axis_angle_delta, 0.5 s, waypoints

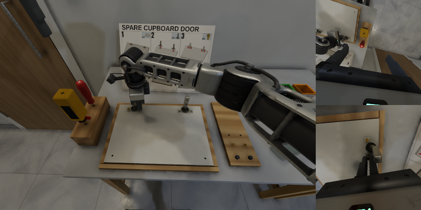R 469 77 897, 0 0 -100, 99 13 0, 8. L 403 288 1215, 0 0 -100, 0 100 0, 110. Base. Head 0 50. Camera 117 0 1320, 64 0 -77, 0 -100 0

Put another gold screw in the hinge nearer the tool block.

right position: 0.1 0.0 -1.0; gripper: 0.0
base: 0.0 0.0 0.0
